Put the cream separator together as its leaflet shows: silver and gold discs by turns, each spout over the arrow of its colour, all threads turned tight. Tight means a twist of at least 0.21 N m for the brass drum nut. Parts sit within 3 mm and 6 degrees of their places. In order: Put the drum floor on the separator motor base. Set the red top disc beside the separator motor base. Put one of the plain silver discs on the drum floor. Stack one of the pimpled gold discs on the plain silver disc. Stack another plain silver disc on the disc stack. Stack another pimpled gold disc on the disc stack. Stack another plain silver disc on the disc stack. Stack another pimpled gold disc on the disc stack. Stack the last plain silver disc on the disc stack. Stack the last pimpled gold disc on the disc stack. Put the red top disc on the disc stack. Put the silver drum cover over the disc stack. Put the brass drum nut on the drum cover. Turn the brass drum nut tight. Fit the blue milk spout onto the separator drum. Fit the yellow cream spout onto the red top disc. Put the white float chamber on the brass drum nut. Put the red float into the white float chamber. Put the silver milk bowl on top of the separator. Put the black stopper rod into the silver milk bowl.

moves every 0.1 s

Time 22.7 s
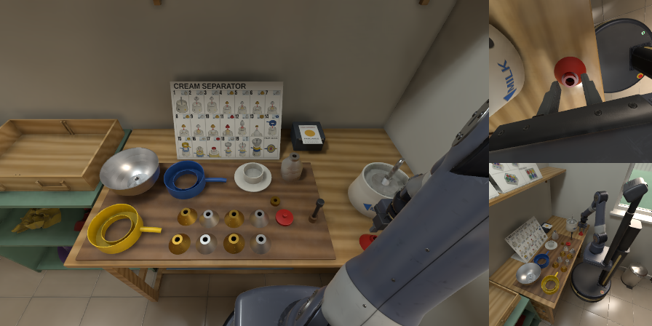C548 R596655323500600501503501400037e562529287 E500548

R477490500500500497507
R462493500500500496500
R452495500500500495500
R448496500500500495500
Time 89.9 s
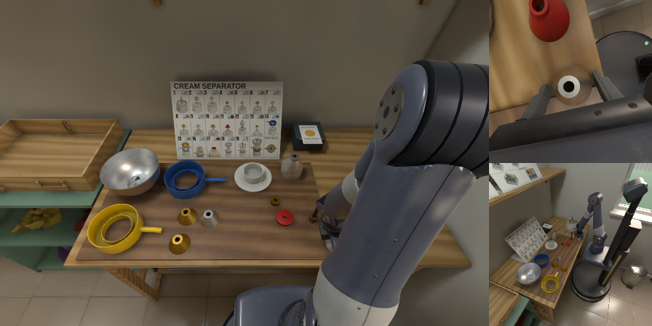C548 R571665322531595501501500400074e547529297 E500548

hold
hold
R501499500500500500494
hold
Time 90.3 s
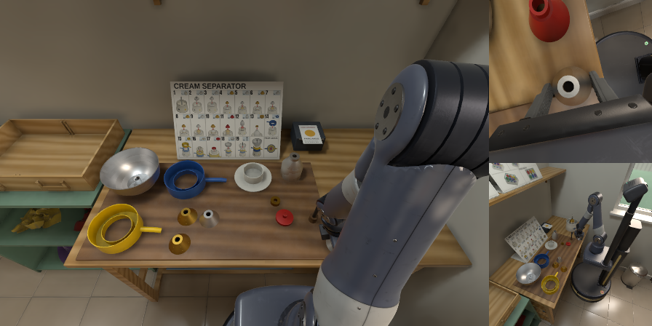C548 R571665321531595501501500400065e547529297 E500548

R500500500500500500494
hold
R500500500500500500494
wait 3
R500493500
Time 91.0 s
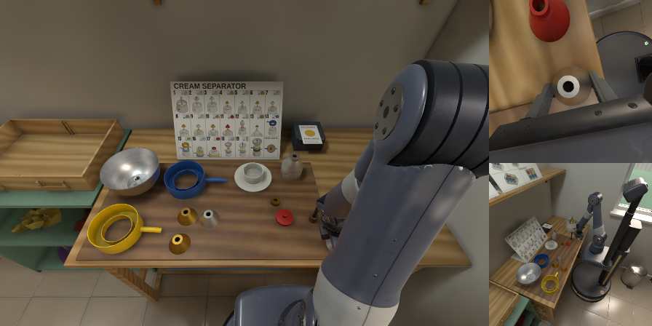C548 R571665322531595500501500400064e547529297 E500548

R501484500
R503471502
R506461505
R511454511500500498500
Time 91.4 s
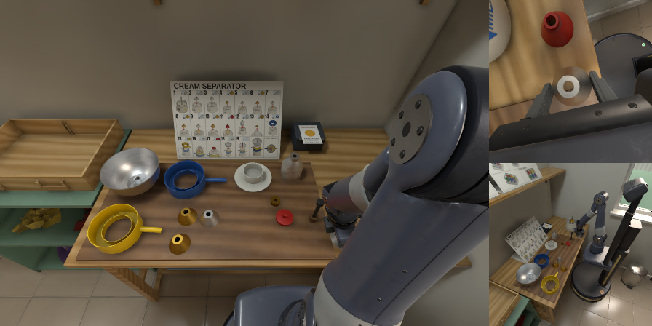C548 R572653323532595501501500400064e544525283 E500548

R518452517500500497500
R524455522500500497500
R529458526500500496500
R531463528500500495500
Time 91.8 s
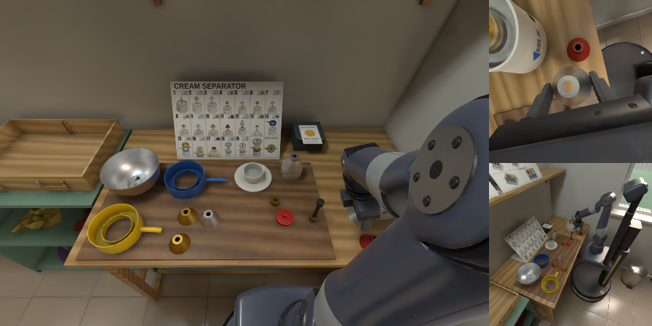C548 R582634332536593501501500400064e542523272 E500548

R532466530500500495500
R533467531500500495500
R533467530500500495500
R533466530500500495500
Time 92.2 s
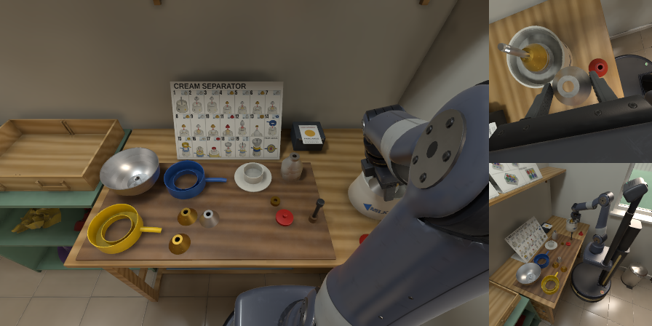C548 R595619345542591501501500400064e544524277 E500548

R533466531500500495500
R532471530500500495500
R531478528501500496500
R525492522501500496500
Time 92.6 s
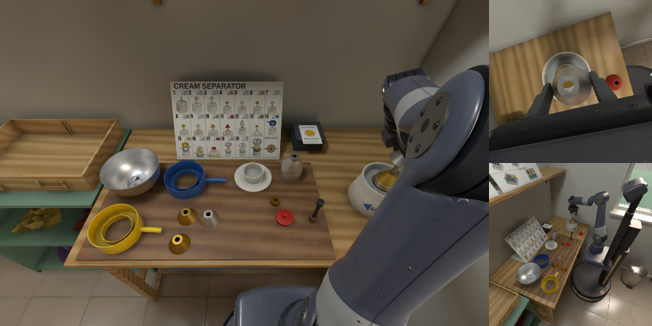C548 R609606358547588500501500400064e549526286 E500548

R518505516
R509519509500500498500
R503527503
R500526500
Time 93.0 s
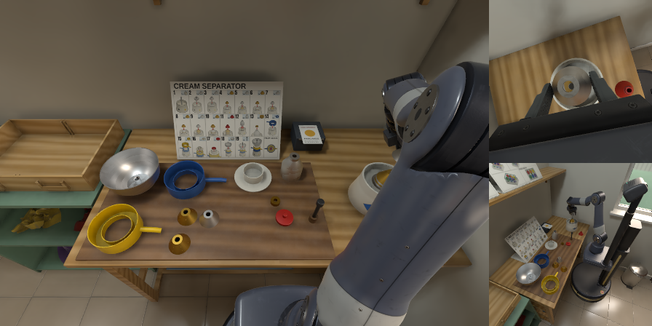C548 R614613362550587500501500400064e553529293 E500548

R500518499
R500509499
hold
hold
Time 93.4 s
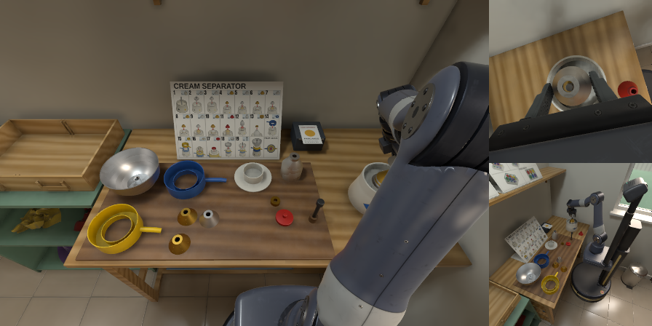C548 R614618362550587500501500400064e553530295 E500548

hold
hold
hold
R500499499
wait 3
R499502500
R499505500
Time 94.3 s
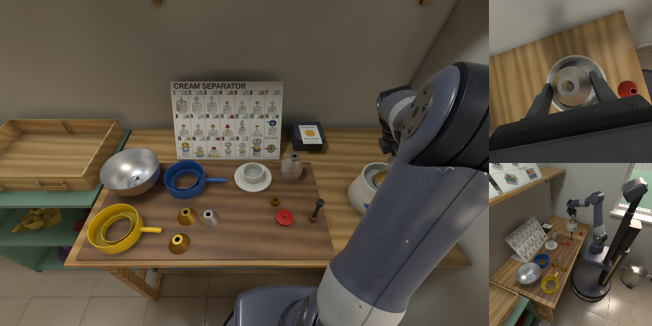C548 R614618362550587500501500400064e553530295 E500548

R499510500
R499516500
R500523500
R500527499
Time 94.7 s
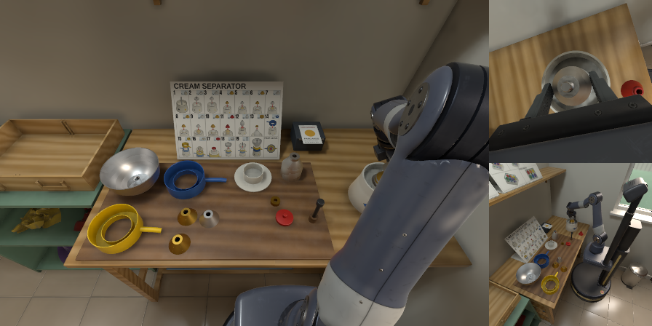C548 R614626363550587500501500400064e555531298 E500548

R500524499
R500519499
R500512499
R500507499
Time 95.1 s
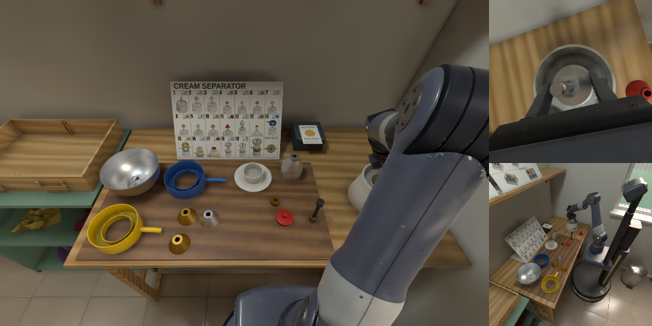C548 R614634362550587501501500400064e556533301 E500548

hold
hold
R500501499500500500510
hold
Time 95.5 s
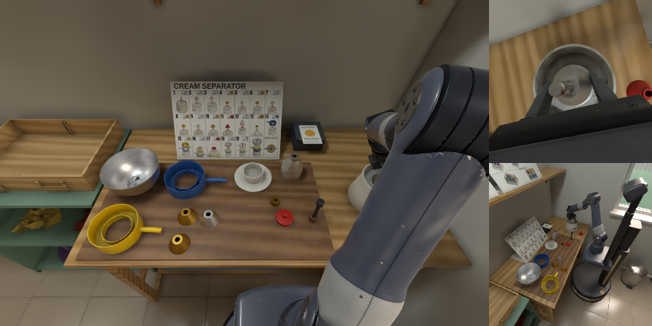C548 R614634362550586501501500400068e557533302 E500548

hold
hold
R500498500
R500493500
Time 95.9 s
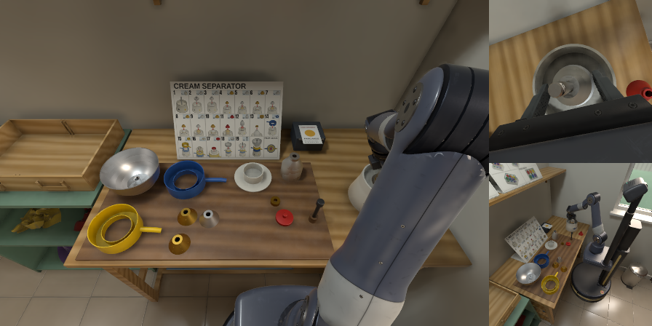C548 R614634363550587501501500400074e557533302 E500548

R498487499
R492482498
R483480496500501501494
R469485492500502501500
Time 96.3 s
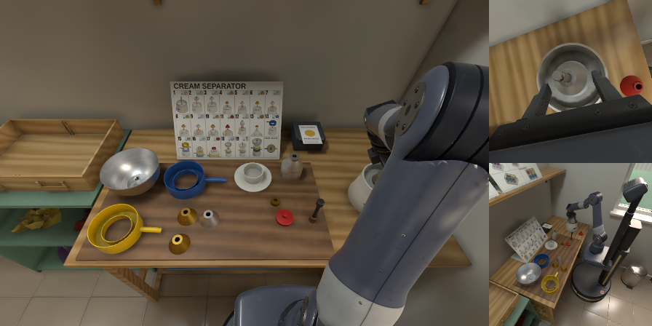C548 R608627361549587500500500400068e554531297 E500548

R456492490500503502500
R450499489500504502494
R448503488499504502500
R448505487499503502494
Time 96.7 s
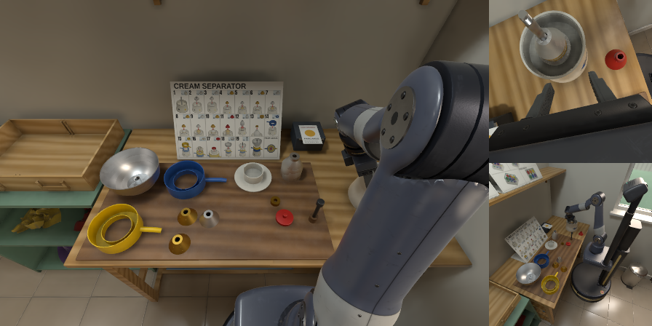C548 R587627356548588498495500400058e546527292 E500548

R446506487500503502500
R447507488500504502494
R447507488500504502500
R447507488500504502494
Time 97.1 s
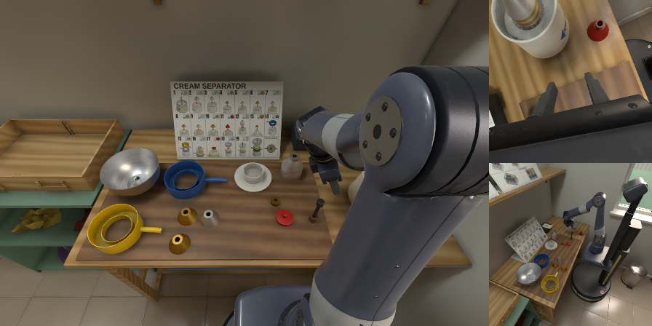C548 R564629351546589496490501400046e539526288 E500548

R447507487500504503500
R447507487500504503500
R446506488500504503500
R446506488500504502500
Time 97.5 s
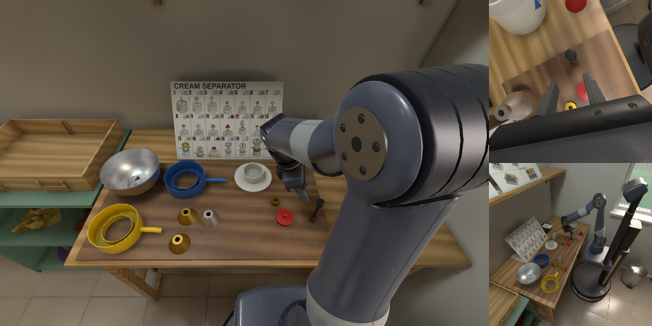C548 R541632346543590494485501401044e534526287 E500548

R447507488500504502500
R447508488500504502500
R447507488500504503500
R446507488500503503500
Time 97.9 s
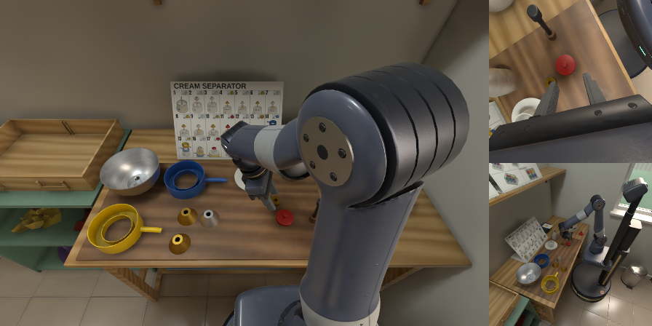C548 R519635340540591492479501402044e526527289 E500548

R447507488500503502500
R446507488500504502500
R448507489500504503500
R448507488500504503500
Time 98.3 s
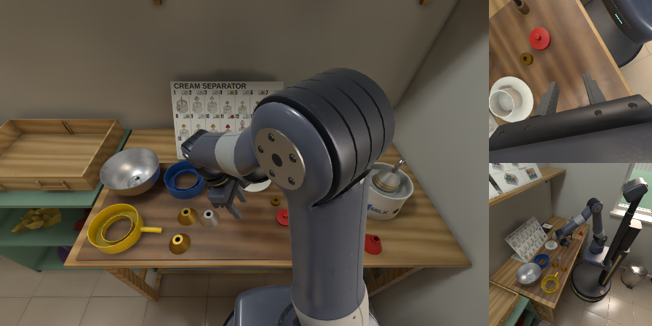C548 R496638335537592491474500403044e517530291 E500548

R448507488500504502500
R446507488500504502500
R447507488500504503500
R447507488501503503500
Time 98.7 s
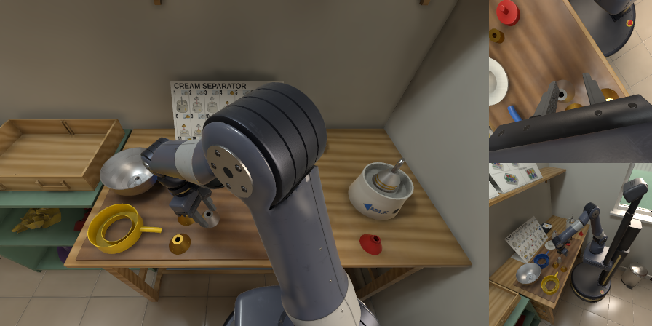C548 R473640330534593489469500405044e505535293 E500548

R448508489501503502500
R448510489500504502500
R450512489500504502500
R457516490501503502500
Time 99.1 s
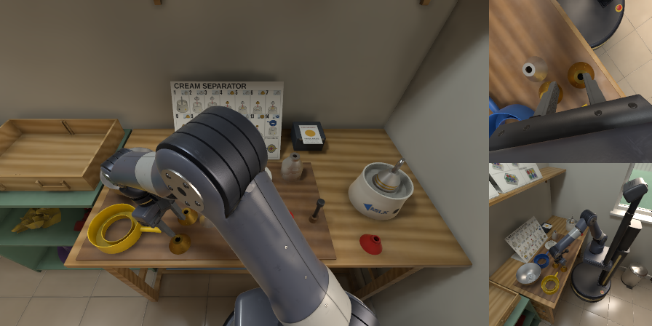C548 R451645325532594488464501407044e492542295 E500548

R467519492501502502500
R481518496500502502500
R493514499
R499508500
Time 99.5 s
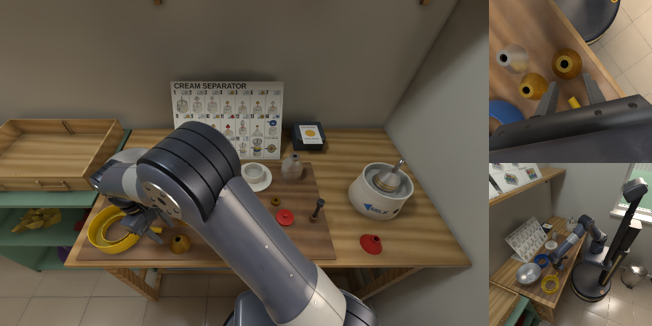C548 R444652324530594488463500407044e485548296 E500548

hold
R501500500
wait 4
R502499499
hold
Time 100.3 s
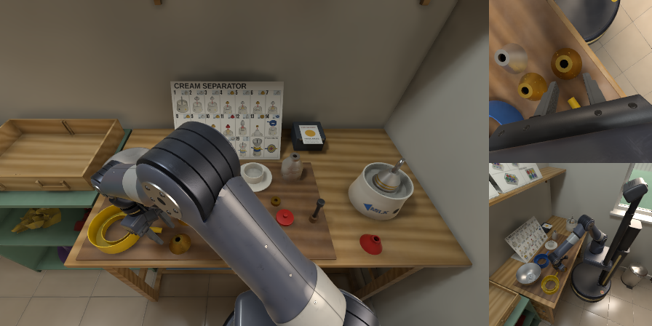C548 R444652324530595488463500407044e485549296 E500548

hold
hold
R502506501
R504513502
R504520502
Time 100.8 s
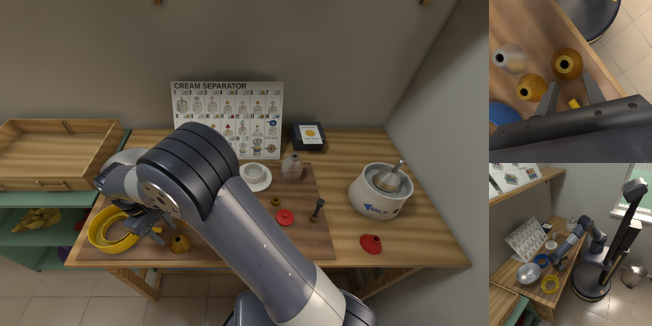C548 R444655324530595488463500407044e484549297 E500548

R504522500500499500500
R509515497500497500500
R517506495500494500500
R528500492500489500500
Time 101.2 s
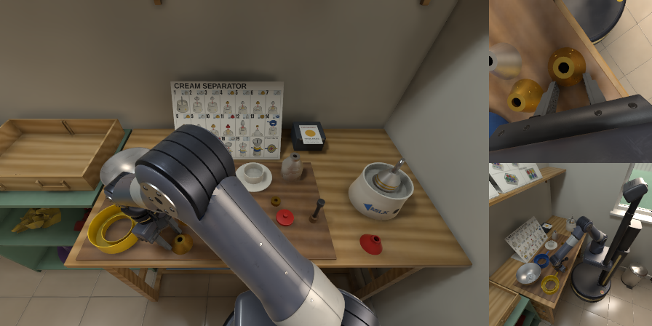C548 R448662323531594489467500406044e483550297 E500548

R537499490500485500500
R542498490500485501500
R544499491500486500500
R543499493500489500500
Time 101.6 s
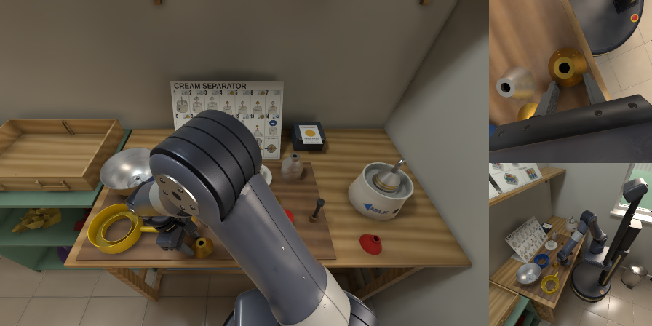C548 R465662320532595496488500401044e492542294 E500548

R544499495500491500500
R544499497500493500500
R544499498500495500500
R544499498
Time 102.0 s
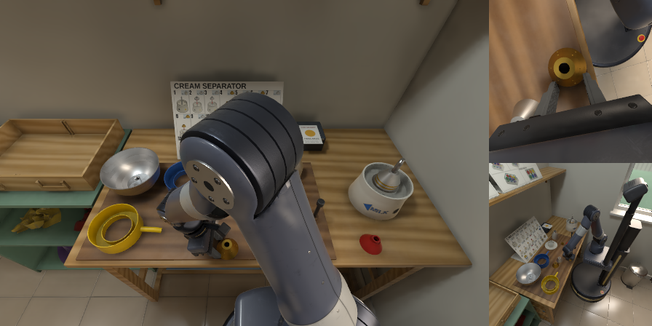C548 R484662318532595499499500400044e501536292 E500548

R544499499500499499500
R544499500501499499500
R544499500501499500500
R545499500
